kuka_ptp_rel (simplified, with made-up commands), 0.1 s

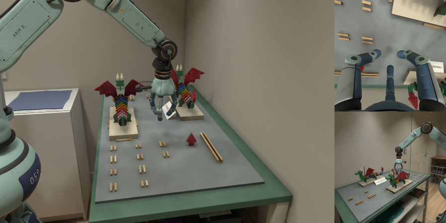R joints -19 36 90 5 49 -59, 514 199 108, -2 9 -100, 27 96 8, 41, tips 0 -32 147, 23 13 147, -24 14 147. Torso joints 310. Base. Camera 425 -735 514, 11 91 -39, 99 -11 1

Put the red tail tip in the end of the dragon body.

PTP_REL {A1 0.65, A2 1.30, A3 -2.07, A4 -0.98, A5 0.96, A6 -1.01}
GRIP(34.0)
SET_thumb({thumb_x 0.0, thumb_y -0.8, thumb_z -1.2})
SET_index({index_x -4.3, index_y -2.7, index_z -2.3})
SET_middle({middle_x 3.3, middle_y -2.6, middle_z -2.3})
